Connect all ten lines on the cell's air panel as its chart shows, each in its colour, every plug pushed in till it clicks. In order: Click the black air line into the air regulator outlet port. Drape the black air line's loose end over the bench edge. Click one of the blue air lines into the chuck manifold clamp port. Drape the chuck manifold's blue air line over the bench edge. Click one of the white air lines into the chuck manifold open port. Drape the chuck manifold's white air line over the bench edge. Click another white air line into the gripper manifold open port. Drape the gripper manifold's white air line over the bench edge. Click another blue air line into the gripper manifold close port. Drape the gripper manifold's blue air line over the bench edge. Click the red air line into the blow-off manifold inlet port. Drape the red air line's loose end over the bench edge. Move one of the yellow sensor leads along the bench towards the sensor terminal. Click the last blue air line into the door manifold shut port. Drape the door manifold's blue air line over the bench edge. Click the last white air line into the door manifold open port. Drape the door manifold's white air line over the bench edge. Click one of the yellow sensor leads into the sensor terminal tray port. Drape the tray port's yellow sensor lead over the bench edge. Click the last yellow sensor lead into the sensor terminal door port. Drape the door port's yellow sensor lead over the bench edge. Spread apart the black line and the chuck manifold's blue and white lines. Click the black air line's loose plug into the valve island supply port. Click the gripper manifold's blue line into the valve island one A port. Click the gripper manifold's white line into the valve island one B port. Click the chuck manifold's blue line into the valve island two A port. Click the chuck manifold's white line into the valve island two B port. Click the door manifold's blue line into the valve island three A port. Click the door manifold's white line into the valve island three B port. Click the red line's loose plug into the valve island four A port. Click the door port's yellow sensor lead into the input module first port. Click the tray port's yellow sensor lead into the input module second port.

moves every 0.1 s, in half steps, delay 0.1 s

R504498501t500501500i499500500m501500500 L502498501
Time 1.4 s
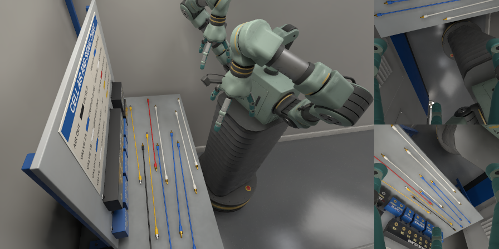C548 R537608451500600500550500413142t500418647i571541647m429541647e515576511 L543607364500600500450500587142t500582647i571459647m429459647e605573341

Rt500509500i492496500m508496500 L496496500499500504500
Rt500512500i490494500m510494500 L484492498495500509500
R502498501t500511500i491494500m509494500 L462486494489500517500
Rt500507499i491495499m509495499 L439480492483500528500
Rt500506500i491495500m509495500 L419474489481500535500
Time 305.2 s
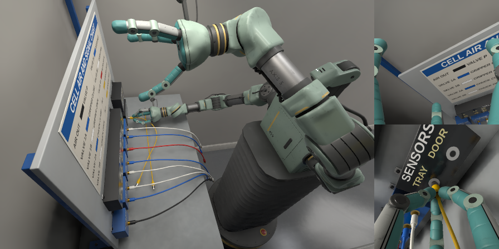C548 R443704444403512480512599502007t500489647i510506648m490506647e567698480 L480550339404517480480500598142t500582647i571459647m429459647e582569305

Rt500517491i480488487m518490488
Rt500528483i468481473m530483474
Rt500528480i465480467m534481468
Rt500525482i467481470m531483472
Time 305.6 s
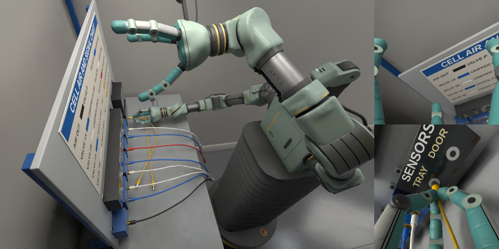C548 R443704444403512480512599502000t500495645i508504646m491504646e567698480 L480550339404517480480500598142t500582647i571459647m429459647e582570305

R500494498
R496492496
R492490496t500525481i465481467m533482469
R490490496t500528478i462479462m536481464
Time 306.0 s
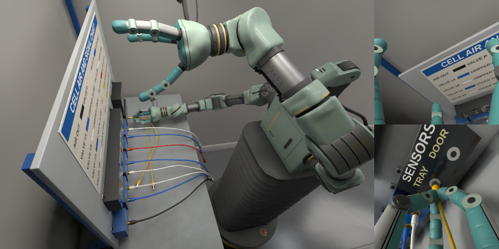C548 R443703444403512480512599502000t500495645i508504646m491503646e566698480 L480550339404517480480500598142t500582647i571459647m429459647e582570305

R488492494t500531474i460478456m539479458
R486494494t500532472i459477453m540479455
R484494491
R484494491
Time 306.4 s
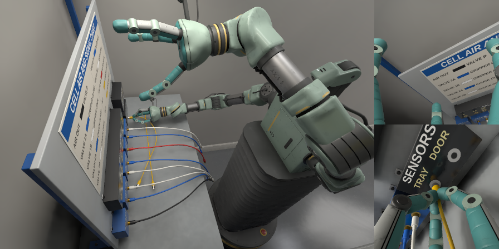C548 R442703444403513480512599502000t500496645i508504646m491503646e565697480 L480550339404517480480500598142t500582647i571459647m429459647e582570305

R484492491
R486492492
R484492491
hold
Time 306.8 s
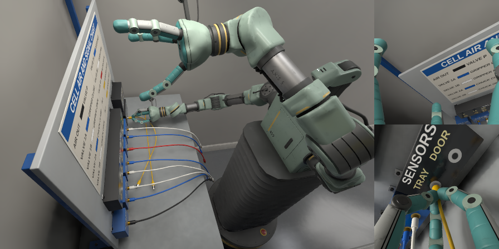C548 R441703443403513480513599503000t500496645i508504646m491503646e564697479 L480550339404517480480500598142t500582647i571459647m429459647e582570305

hold
hold
R492496494
R498498496t500531473i459477454m540479456
R500498496t500522482i467482469m532483470
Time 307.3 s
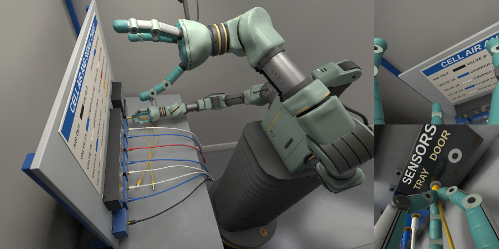C548 R441703443403513480512599503000t500496645i508504646m491503646e565697479 L480550339404517480480500598142t500582647i571459647m429459647e581570305

Rt500503495i488494490m512495490
R500498494t500488502i506504500m495505500
R502496494t500486502i509507501m492508501
R504496496t500485504i509508502m491509503
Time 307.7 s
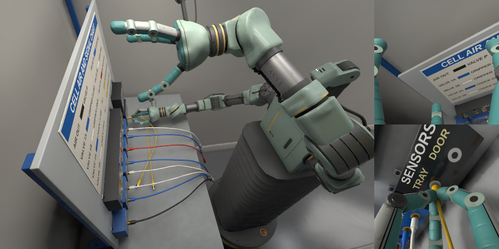C548 R441704443403512480512599502012t500486645i512506646m488506645e565697479 L479550338404518480479500598142t500582647i571459647m429459647e582570305

Rt500492502m494504502
Rt500499500i502501500m498501500
Ri500499500
Rt500502500i499499500m501499500
